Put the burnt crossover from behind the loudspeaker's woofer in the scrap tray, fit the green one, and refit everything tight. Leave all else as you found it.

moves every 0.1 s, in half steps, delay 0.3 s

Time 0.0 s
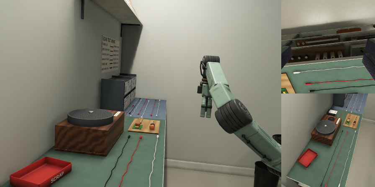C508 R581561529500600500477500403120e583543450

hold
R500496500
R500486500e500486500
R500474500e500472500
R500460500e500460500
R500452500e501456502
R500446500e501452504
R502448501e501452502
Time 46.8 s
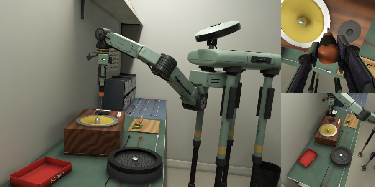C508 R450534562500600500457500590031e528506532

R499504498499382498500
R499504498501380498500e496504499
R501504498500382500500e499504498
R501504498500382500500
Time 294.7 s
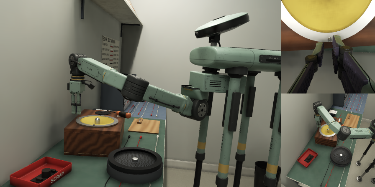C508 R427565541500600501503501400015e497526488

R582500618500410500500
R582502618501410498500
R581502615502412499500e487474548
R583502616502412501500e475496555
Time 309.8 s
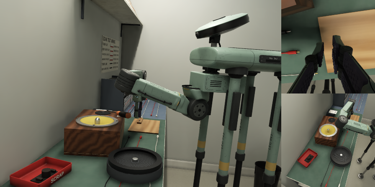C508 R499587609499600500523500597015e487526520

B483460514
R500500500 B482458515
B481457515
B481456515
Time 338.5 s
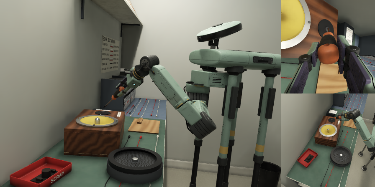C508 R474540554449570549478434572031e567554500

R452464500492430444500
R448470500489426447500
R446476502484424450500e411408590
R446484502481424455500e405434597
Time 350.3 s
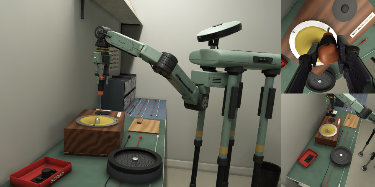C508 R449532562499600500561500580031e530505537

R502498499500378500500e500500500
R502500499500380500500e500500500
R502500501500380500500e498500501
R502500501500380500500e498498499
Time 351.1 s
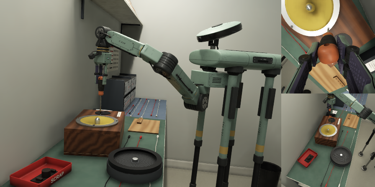C508 R450532562500600499412500548031e530504537

R500510500501542498500
R499506498500592500500
R499504498498618499500
R498504499498624499500
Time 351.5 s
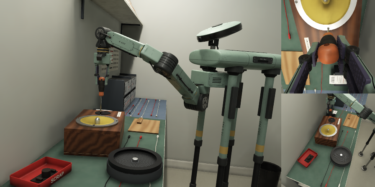C508 R450534562500600500401500511031e530505536

R498504499498622499500
R497504497500620500500
R499504498500622500500
R498504499500622500500
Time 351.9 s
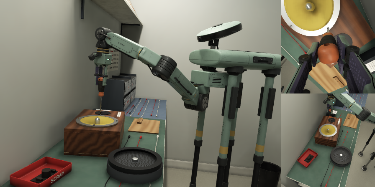C508 R450534562499600500439500579031e527510535

R498504499498624501500
R498504499498622501500
R498504499499624502500e497506497
R498504499499624502500e502498499
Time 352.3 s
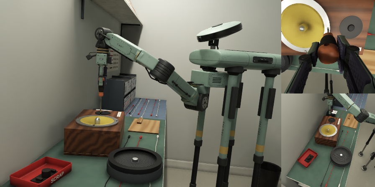C508 R449534562499600501509499600031e526513534

R498504499499624502500
R498504501499622502500e501500498
R498504501499624502500e502496499
R499504502499624502500e505496497
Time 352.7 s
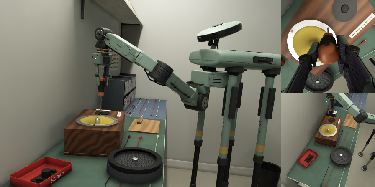C508 R449534562500600501586499550031e524515534

R500504500499624502500e505500497
R500504500499622502500e502500499
R498504499502622501500e502500499
R498504499502624501500e502498499
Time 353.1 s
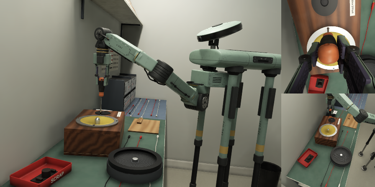C508 R450534562501600501594500466031e524514534

R500504500502624501500
R500504500501616502500e501502496
R500504500502574501500
R500504500502532501500
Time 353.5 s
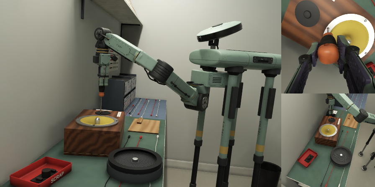C508 R450534562501600500536500407031e524514534

R499504502
hold
R498502501
R498496501
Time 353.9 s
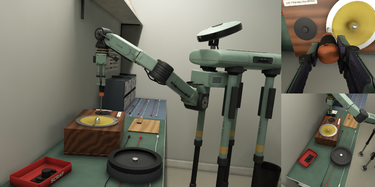C508 R450534562501600500494500400031e525514534

R499488502500492500500e507484506
R501488502499452502500e513476506
R502492501499408502500
R500500500502384501500
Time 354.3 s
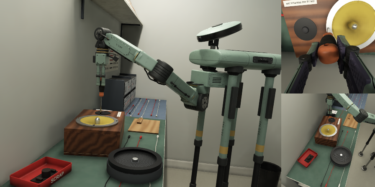C508 R450533562501600500495500400031e525513535

R498500501502382501500
R498500501500380500500
R498498501500380500500
R498500499500378500500
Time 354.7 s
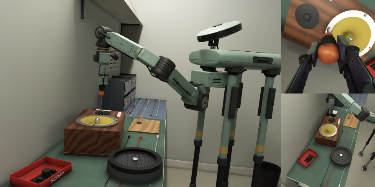C508 R450532563500600501555501416031e527509535

R498500499500378500500
R499500498500378500500e503492503
R497498497500378500500e500500500
R497500497500378500500e498504499
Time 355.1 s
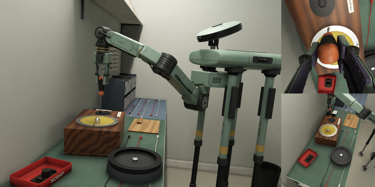C508 R449533563500600501600500496031e530504537

R498500499500380500500e500500500
R501500498500378500500e501500498
R501500496500378500500e501500498
R501500496500378500500e500502500
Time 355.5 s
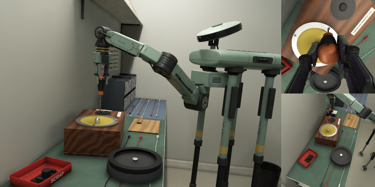C508 R449532562499600500569500573031e529505537

R501500498500378500500e500500500
R502498499500378500500e500498500
R502500499500380500500e501498498
R502500499500380500500e500500500
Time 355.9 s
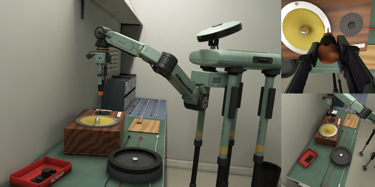C508 R449533562499600500489500599031e529505537

R502500499500378500500e500500500
R504500499500378500500e500500500
R504500501500386500500e500500500
R502506501500426500500
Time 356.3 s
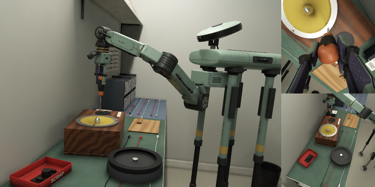C508 R449533561500600500418500558031e530505537

R500512500500478500500
R498510499500542500500
R498506499498592499500
R496504499498618499500
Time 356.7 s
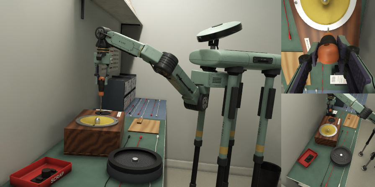C508 R450534562500600500400500508031e530505536

R498504499498622499500
R498504499500624500500
R498504499500622500500
R498504499498624499500
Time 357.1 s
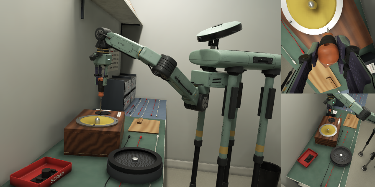C508 R449534562500600500423500564031e529508535

R498504499498620499500
R498504499498624499500
R498504499500620500500
R498504499499622502500e499506496
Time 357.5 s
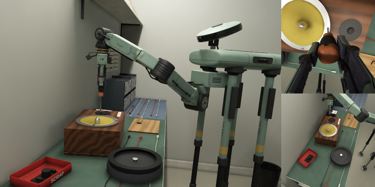C508 R449534562500600500510500600031e525513534

R500504500499624502500
R500504500499624502500e503498497
R499504502499624502500e502496499
R499504502499624502500e504496499
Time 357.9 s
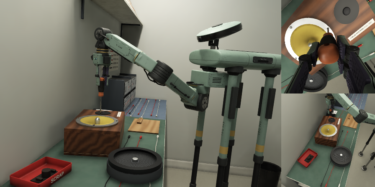C508 R449534562500600501581499559031e524515534

R499504502499622502500e502500499
R500504500499622502500e502500499
R498504499499620502500e503500497
R500504500501622502500e501500496
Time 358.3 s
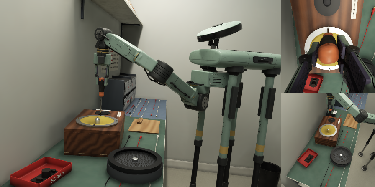C508 R450534563501600501597500476031e524514534

R500504500501624502500e503498497
R500504500501624502500e503498497
R498504499502616501500
R498504499502574501500e501500496
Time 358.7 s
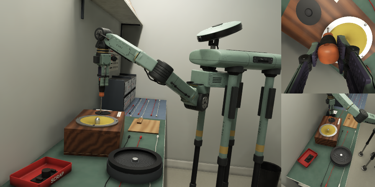C508 R450534562501600500547500412031e525514534

R499504502502530501500
R499504502
hold
R498502501
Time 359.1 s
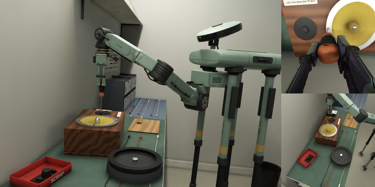C508 R450534562501600500494500400031e525513534

R499496502
R499488502502492501500
R499488502502452501500e509482506
R501494502500408500500
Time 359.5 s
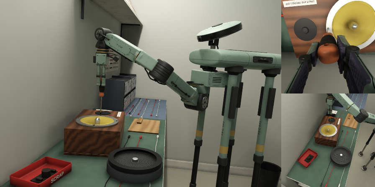C508 R450534562501600500493500400031e525513534

R501500502500382500500
R499500502500380500500
R498500501500382500500
R496498501500378500500
